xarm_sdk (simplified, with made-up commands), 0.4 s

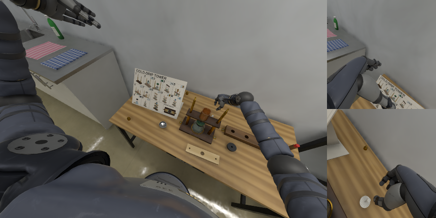R 686 -153 857, -3 8 -100, 93 36 0, 16, tips 15 24 124, 15 68 125, 6 43 74, -10 40 66, -22 39 60. L 479 422 1334, 59 -49 -64, -64 -77 0, 96, tips 15 12 123, 21 -106 124, 4 -106 125, -13 -107 122, -28 -104 102. Base. Camera 119 26 1452, 56 21 -80, 35 -94 0
right.set_servo_cartesian([686.4, -152.5, 856.7, 179.9, -5.0, 110.9])
right.set_gripper_position(146)
right.move_thumb(14.9, 24.5, 124.4)
right.move_index(15.2, 68.5, 125.3)
right.move_middle(6.4, 43.5, 74.1)
right.move_ring(-9.9, 40.0, 66.1)
right.move_little(-21.6, 39.2, 59.9)
left.set_servo_cartesian([478.8, 421.6, 1333.6, 179.9, -50.2, -40.0])
left.set_gripper_position(850)
left.move_thumb(15.0, 12.0, 123.1)
left.move_index(21.1, -105.7, 124.2)
left.move_middle(4.0, -106.2, 125.3)
left.move_ring(-12.6, -106.9, 121.5)
left.move_little(-28.2, -104.4, 102.2)
base.move(0.0, 0.0, 0.0)

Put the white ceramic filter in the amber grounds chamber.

right.set_servo_cartesian([683.7, -165.8, 794.9, 179.9, -0.2, 121.1])
right.set_gripper_position(147)
right.move_thumb(14.7, 25.3, 124.8)
right.move_index(15.0, 68.8, 125.3)
right.move_middle(5.5, 43.5, 74.2)
right.move_little(-20.9, 39.5, 59.7)
left.set_servo_cartesian([478.7, 421.5, 1333.7, 179.9, -50.2, -40.0])
base.move(0.1, 0.0, 0.0)
